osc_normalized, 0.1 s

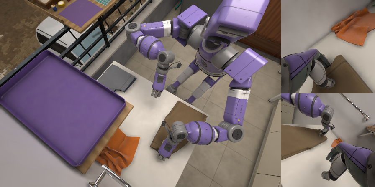R 415 -33 942, 4 -7 -100, 79 61 -1, 40, tips 15 19 124, 21 74 125, 4 75 126, -13 75 121. L 594 235 819, -6 -1 -100, -94 -34 6, 48, tips 15 -15 125, 21 -78 125, 4 -78 125, -12 -79 122. Base. Camera 716 198 1739, -24 -32 -92, -79 62 -1

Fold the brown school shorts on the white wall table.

[0.000, 0.000, 0.000, 0.000, 0.000, 0.000, 0.16, 0.000, 0.000, 0.000, 0.000, 0.000, 0.000, 0.000, 0.000, 0.000, 0.000, 0.000, 0.000, 0.004, 0.002, -0.008, 0.000, 0.000, 0.000, -0.01, 0.000, 0.000, 0.000, 0.000, 0.000, 0.000, 0.000, 0.000, 0.000, 0.000, 0.000, 0.000, 0.000, 0.000, 0.000]
